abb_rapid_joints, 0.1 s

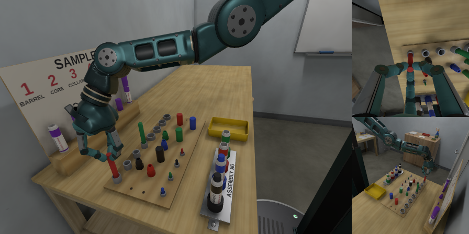R joints -25 46 39 25 -51 140, 598 277 106, 0 0 -100, -57 -82 0, 10, tips 0 -14 151, 12 7 152, -11 6 152. Torso joints 805. Base. Camera 289 520 406, 35 -79 -50, -93 -36 -6
MoveAbsJ [-24.6,45.6,39.0,24.8,-51.4,139.7], vmax, fine, tool0;
g_MoveTo 10.0;
Set_thumb [0.0,-14.1,151.5];
Set_index [11.7,6.7,151.7];
Set_middle [-10.6,6.1,151.7];
Set_torso [805.0];
Set_base [0.0,0.0,0.0];

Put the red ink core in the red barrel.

MoveAbsJ [-24.6,44.6,44.6,23.4,-55.6,142.0], vmax, fine, tool0;
g_MoveTo 0.0;
Set_thumb [0.0,-2.2,145.4];
Set_index [-4.1,-2.6,142.5];
Set_middle [4.1,-2.7,142.9];
Set_base [0.1,0.0,0.0];
